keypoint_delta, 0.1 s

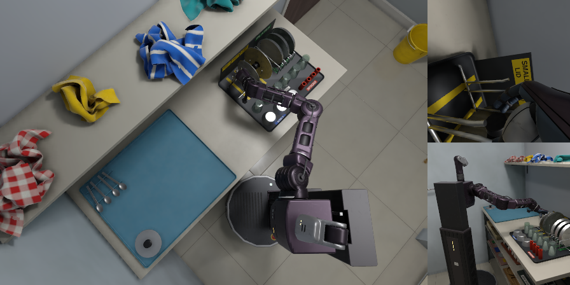R 164 1195 605, 37 81 45, -76 -1 64, 48, tips 13 9 104, 20 69 105, 6 70 105, -9 34 52, -18 33 48. Base. Camera 1290, 0 98 21, 100 0 0

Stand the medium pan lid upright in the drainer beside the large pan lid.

R499500500504500497497499503t500500500i500502500m500500500r500501502l501500500 B500500500
